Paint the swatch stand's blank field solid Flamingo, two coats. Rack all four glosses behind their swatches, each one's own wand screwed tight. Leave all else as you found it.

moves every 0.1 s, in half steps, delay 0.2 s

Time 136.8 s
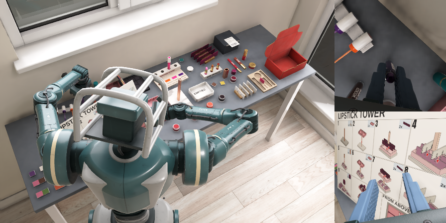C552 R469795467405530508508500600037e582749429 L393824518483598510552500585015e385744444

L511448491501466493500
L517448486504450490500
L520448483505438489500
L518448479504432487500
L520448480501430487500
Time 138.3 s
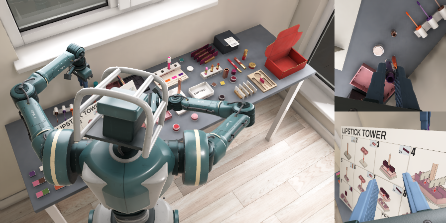C552 R460780472404527503503499600037e575741438 L407784505500600500414500551015e371727439

R431422551501490501500e424450549 L520450480491430494500
R426430553499490499500 L520450480490430496500
R424440555499490496500 L521448481490430496500
R434456550500492494500 L520450480489430497500
R444468543499494496500 L520448480487430499500
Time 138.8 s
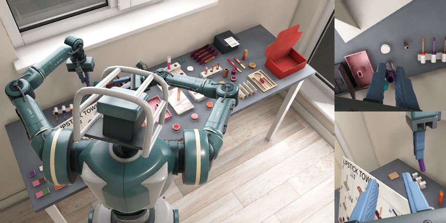C552 R440758487404527493492499600037e554728450 L413769499508600495402507482015e370721438

R458478532499496496500 L522448480487430499500
R475488520 L521452481487434499500
R490494510 L517456483487442499500
L514464488489452500500
L511474491492466500500
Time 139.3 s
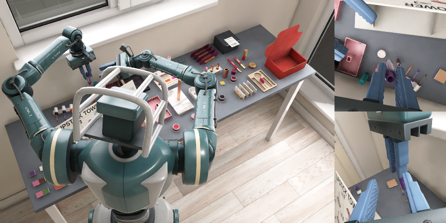C552 R430752494405529489489500599037e540725453 L418756494515598490430503428015e370716437

L507484493494478500500
hold
L500498500
hold
hold
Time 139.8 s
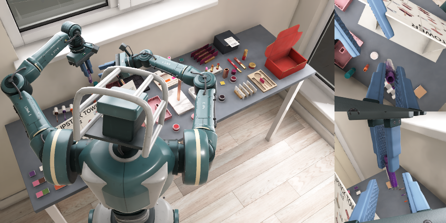C552 R430752494405529490489500599037e541725453 L420752493517598489444500417015e370714437

hold
hold
L500498500
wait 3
R487506499
R475514498
R460520498499500499500
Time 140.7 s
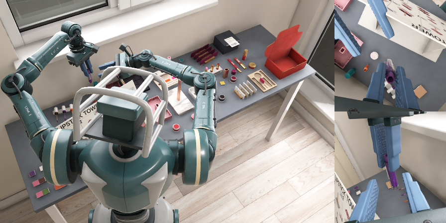C552 R430752494405529490489500599037e540725453 L420752493517598489444500417015e370714437

R455520498
R456518496
R463514495
R472510498
R480508500
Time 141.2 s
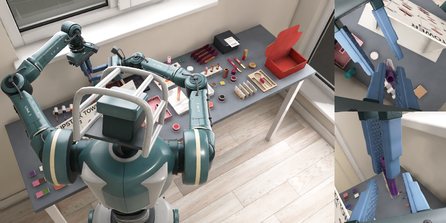C552 R419757493405530489489500599037e530728454 L420752493517598489444500417015e370714437

R487504499
hold
hold
hold
R501500499500500500462
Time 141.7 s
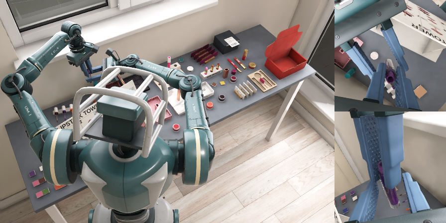C552 R416758493405530490489500599037e527729454 L420752493517598489444500417015e370714437

R500500497
R500500497
hold
hold
hold
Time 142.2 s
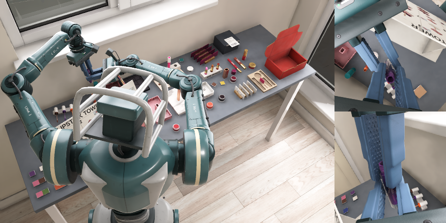C552 R416758493405530490489501599015e527729454 L420752493517598489444500417015e370714437

hold
hold
hold
L501502501500500500514
hold
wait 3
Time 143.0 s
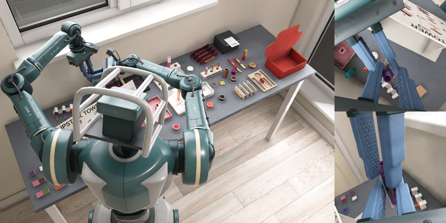C552 R416758494405530491490500600015e528729454 L420752492516598488444499417028e370714437

hold
L503492503
L501476501
L487466504506494503500
L459470513514482505500
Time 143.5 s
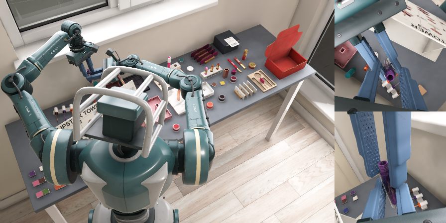C552 R416758493405530490489500599015e527729454 L420750493517598489444500417029e371713437

L434500517521474512500
L417542511527474518500
L421578501524482521500
L433600491520494520500
L449608487513506518500
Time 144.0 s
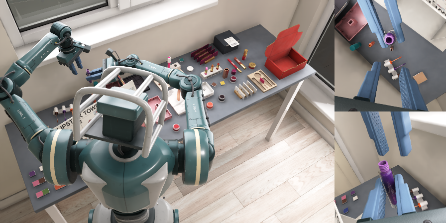C552 R416758493405530490489500599015e528729454 L403755495505599509459511409029e360714428

L457612486507516515500
L462612491503524514500
L462612493503532514500e487534485
L459612502502538513500e491530489
Re500492500 L455610509499542510500e496530493
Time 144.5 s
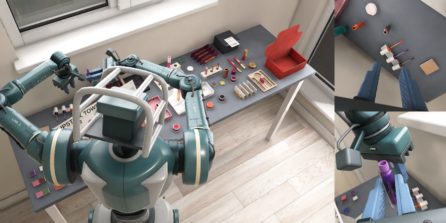C552 R416758493405530490489500599015e528729454 L391784493492598517443510418029e353725421

L452604518497546509500
L449600526497550509500
L448592533499550507500
L451578536499544504500
L461560532499536504500
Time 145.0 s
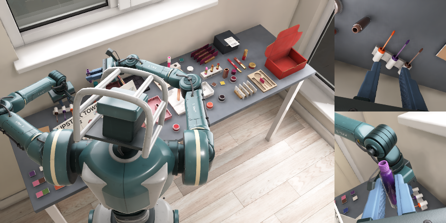C552 R416758493405530490489500599015e527728454 L378812498492598519414503449029e354734422

L471542524500528503500
L482524516500518503500
hold
L499500501500502500500
L500498500
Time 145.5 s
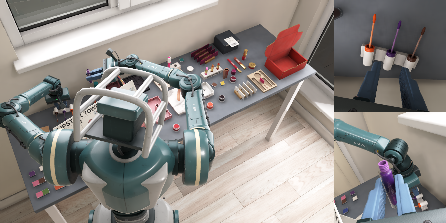C552 R416758493405530490489500599015e527728454 L371823504493598519405500469029e358739426

hold
L501510501
L503526503
L501542504
L499550507
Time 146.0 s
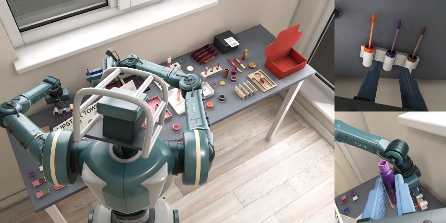C552 R416758493405530490489500599015e527728454 L371825504494598519405500469029e359740426

L499544507
L500534506
L499520504500502500500
hold
hold
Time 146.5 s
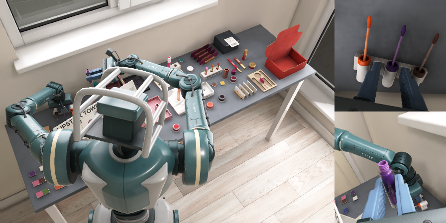C552 R416758493405530490489500599015e527728454 L371835506494598519405500470029e364746429

hold
L500500500500500500471
hold
hold
hold
hold
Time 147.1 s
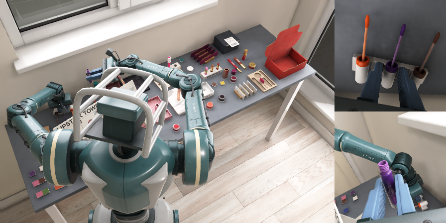C552 R416758493405530490489500599015e527728454 L371835506494598519405500470016e364746429

hold
L500490500
L503474500
L514450497507506496500
L531430491518518490500
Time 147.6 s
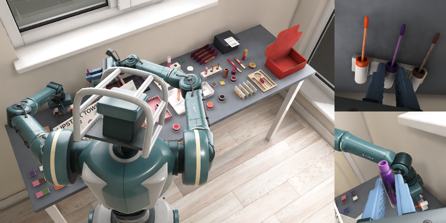C552 R416758493405530490489500599015e527728454 L371834505494598519405500470016e363745429

L549410487529530484500e438452440
L559396488538538481500
L561382492544544478500
L555374495546546478500
L548370499548546479500
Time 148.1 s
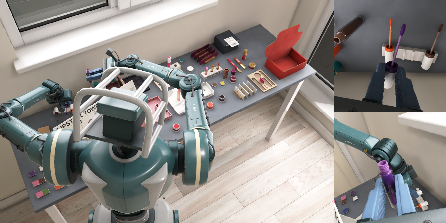C552 R416758493405530490489500599015e527728454 L382811503512590541401515496016e348735413

L544368501549544478500
L542366499552542475500
L541366498552540475500
L541362495555538475500
L542362491558536472500
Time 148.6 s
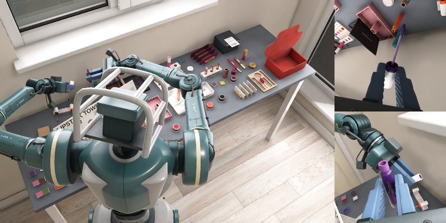C552 R416758493405530490489500599015e527728454 L394776502549559564413525544016e341731396

L546366484559532471500
L549370478559528468500
L551376474557524467500
L549392472550518468500e503522503
L541426475538512473500e504522507
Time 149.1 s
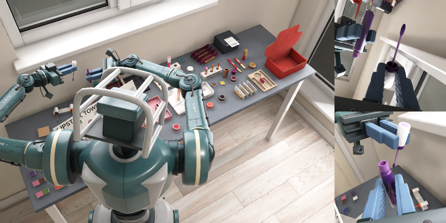C552 R416758493405530490489500599015e527728454 L408737497578503562438509578016e340735391

L527466481527508481500e504520507
L511496491513504490500
R500500500
L501502501501500499500
hold
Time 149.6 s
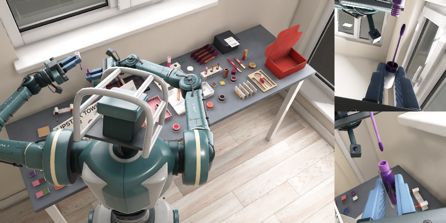C552 R416758493405530490489500599015e527728454 L414728493581479555444501583016e341739393

hold
hold
L511496500
L523492500500500503500
L527490501
L527492501
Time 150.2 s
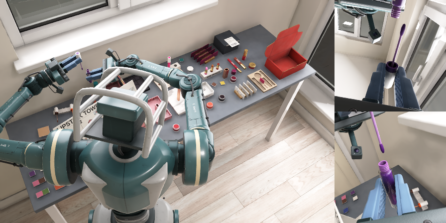C552 R416758493405530490489500599015e527728454 L416727493581479555443500582016e341739394

L516502501
L506512500
L500516500
L500518500
L500530500
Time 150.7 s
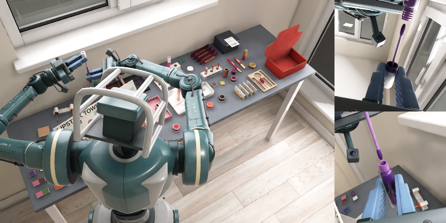C552 R416758493405530490489500599015e527728454 L419728493581480555443500582016e342741395

L500542500
L500548500
L500544500
L500528500
hold
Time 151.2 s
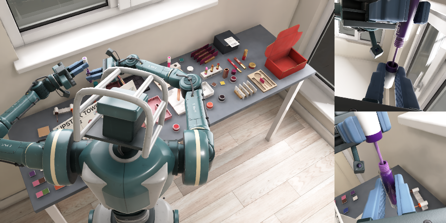C552 R416758493405530490489500599015e527728454 L419737493581479555443500582016e343745395

hold
hold
L500506500
L501514499
L501514499
L500508500
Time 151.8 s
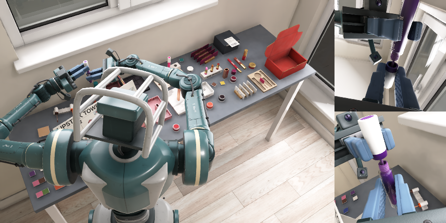C552 R416758493405530490489500599015e527728454 L420740493581480555443500582016e343746395

L500504500
L501504499
hold
L503502500
L503502503
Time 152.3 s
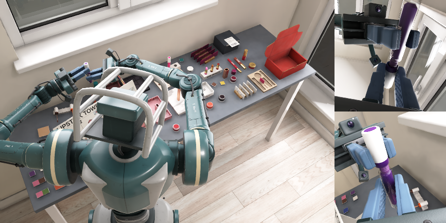C552 R416758493405530490489500599015e527728454 L420742493581479555443500582016e343747395

L500504503
L497502503
L496500501
L497500497
L499502496
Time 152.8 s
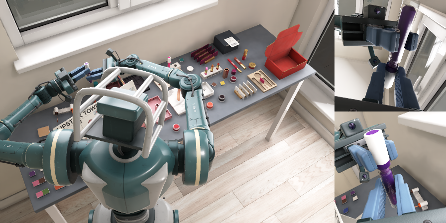C552 R416758493405530490489500599015e527728454 L420743494581480555444500583016e344747395

L500504497
L501506501
L501506501
L500506500
L500504500
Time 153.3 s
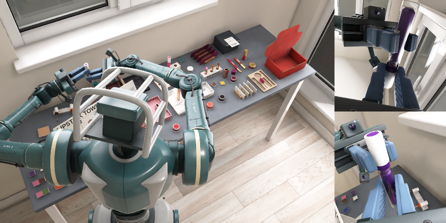C552 R416758493405530490489500599015e527728454 L420744493581479555443500582016e344748395

hold
hold
L500502500500500500515
hold
hold
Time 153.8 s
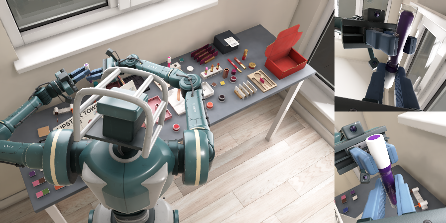C552 R416758493405530490489500599015e527728454 L420744493581480555443500582019e344748395

hold
L501498499496500507500
L500496497486500520500
L497494497481502531500
L496494496475502537500
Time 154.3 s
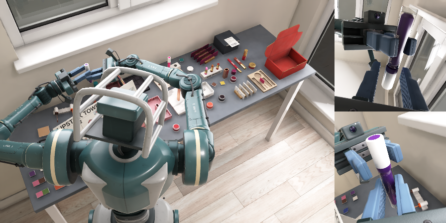C552 R416758493405530490489500599015e527728454 L420744493582487556444500583031e343744395

L494494497474500539500
L496494499472500540500
L499494499470500543500
L499494501468500547500
L497496503467500551500
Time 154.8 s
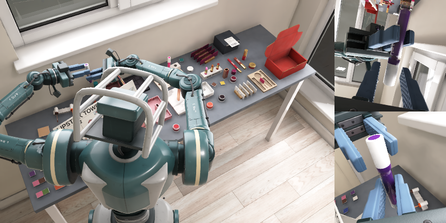C552 R416758493405530490489500599015e527728454 L419743492579530553445500583031e341729396

L497496503465500553500
L499496501465498553500e534448569
L500498500465498553500
L501498501465500550500
L501500501465500550500
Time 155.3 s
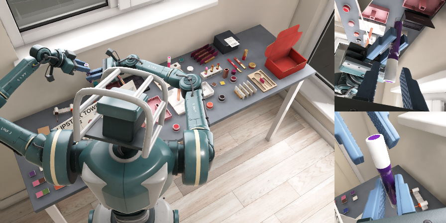C552 R416758493405530490489500599015e527728454 L419742493553577536444500583031e348717413

L501502501468500547500
L501502499471502544500
L500502497472502540500
L500502500475500537500
L500504500479488530500
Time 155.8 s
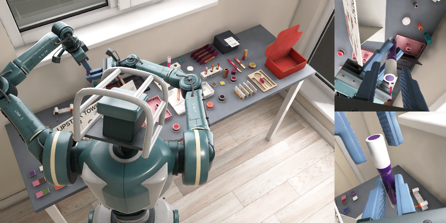C552 R416758493405530490489500599015e527728454 L419742493515598510444500583031e365706430

L500502500488448516500
L499500499494412506500
L499500499499398499500e501486496
L500500500500396500500
L500500500500394500500
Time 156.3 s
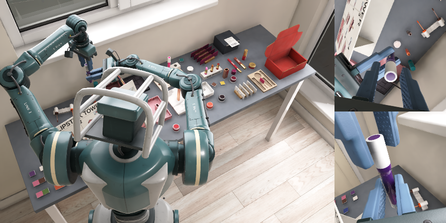C552 R416758493405530490489500599015e527728454 L419742493501600500406501533031e373701435

L501500501499394501500
L500500500497394500500
L500500500499394499500
L500500500500394500500e500482492
L500500500499396501500
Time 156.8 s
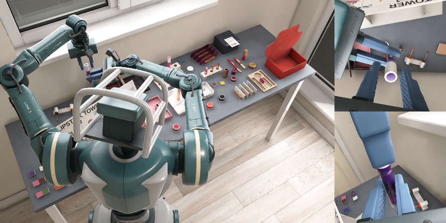C552 R416758493405530490489500599015e527728454 L419742493502600500415502448031e373699434

L501500499499394501500
L500500500499394501500
L500500500497394500500
L500500500499394499500
L500500500500394500500
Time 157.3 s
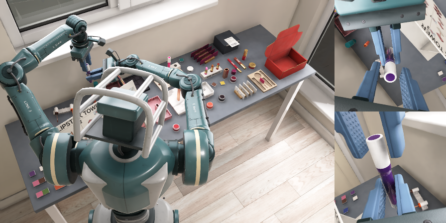C552 R416758493405530490489500599015e527728454 L419742493501600500495500400031e374695433

L500500500499406501500
L500500500499446501500
hold
hold
L499500499500500500469
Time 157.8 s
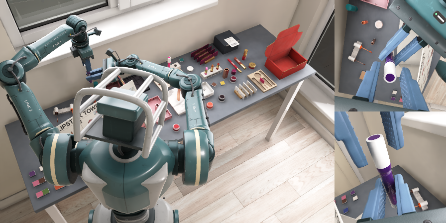C552 R416758493405530490489500599015e527728454 L419742493501600500555500416031e375693432

L497500497
hold
hold
hold
L500500500500508500500
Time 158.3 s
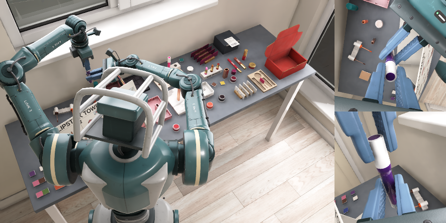C552 R416758493405530490489500599015e527728454 L419742493501600501555500417016e374693432

L500500500500544500500e500500500
L500502500501582499500
L500502500501600499500
L500502500500606500500
L501502499500604500500
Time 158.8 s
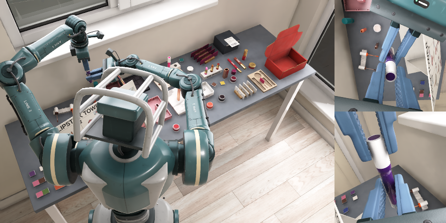C552 R416758493405530490489500599015e527728454 L419742493501600501508501400016e374695432

L501502499501604499500
L501502499501604499500
L501502499501606499500e497510503
L501502499500606500500
L501502499500604500500
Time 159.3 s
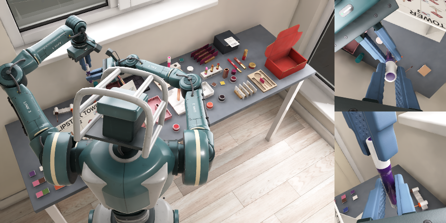C552 R416758492405530490489500599015e527728454 L419743493501600501417501445016e373698433

L500502500500606497500
L499502499500604497500
L499502499500604500500e499506501
L500502497500606500500
L501502499500606500500
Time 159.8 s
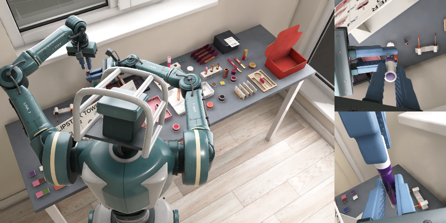C552 R416758492405530490489500599015e527728454 L419743493501600501407501537016e372701434

L500502500500606500500
L499502499499604499500
L499502499499604499500
L499502499500606500500e500506503
L499502499500606500500
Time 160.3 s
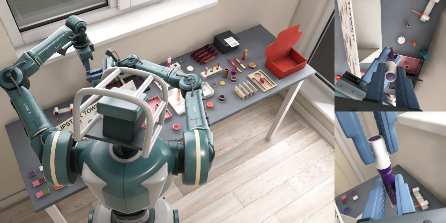C552 R416758492405530490489501599015e527728454 L419743493501600501479500598016e372704435

L499502499500604500500
L499502499500604500500
L499502499500606500500e499502499
L500502500500606500500
L500500500500604500500
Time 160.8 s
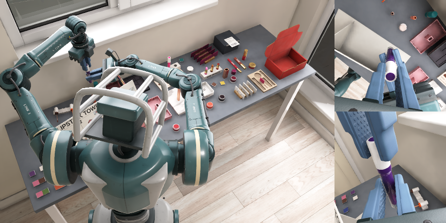C552 R416758493405530490489500599015e527728454 L419743493501600501569498573016e372706436

L500500500500604500500
L499500499500604500500
L499500499500606500500
L500500500500604500500
L500500500500598500500
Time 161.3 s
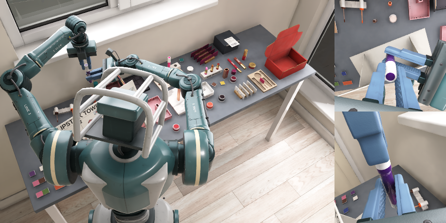C552 R416758493405530490489500599015e527728454 L419743493501600500599499484016e372708437

L500500500500562500500
hold
hold
L500500500500500500500
L500500500500500500510
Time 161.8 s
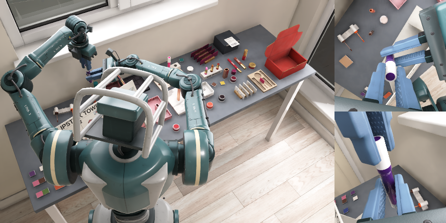C552 R416758493405530490489500599015e527728454 L419743493501600500586499450016e372709437

hold
hold
hold
L501500499500494500500
L501498499500458500500e500490497
L500496500500420500500
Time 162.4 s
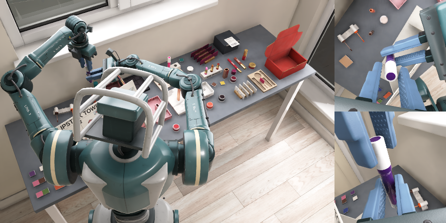C552 R416758493405530490489500599015e527728454 L419743493501600500587499450026e372709437

L500496500497402500500
L500498500497400500500
L500498500499398501500
L500498500499398501500e500490497
L500498500499400499500
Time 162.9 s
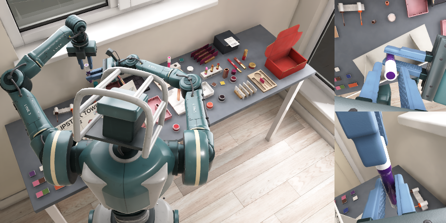C552 R416758493405530490489500599015e527728454 L419742493501600500597499523026e372707437

L500498500500400500500
L500500500499398501500
L500500500499398501500e501488496
L500500500499400501500
L500500500497400500500
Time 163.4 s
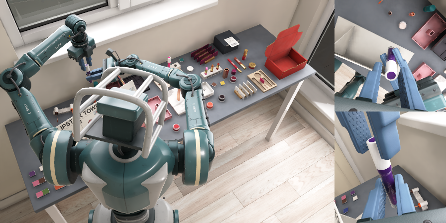C552 R416758493405530490489500599015e527728454 L419742493501600500539499592026e372705436

L500500500499398499500
L500500500500398500500
L500500500499400501500e500486494
L500500500499406501500
L500500500499440501500
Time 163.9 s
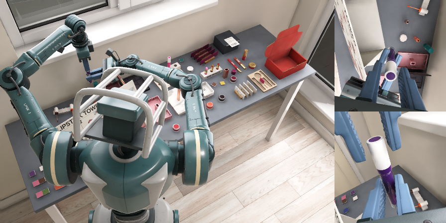C552 R416758493405530490489500599015e527728454 L419742493502600500449501586026e372702435

L500500500500478500500
hold
hold
L501500501500500500474
L500500503
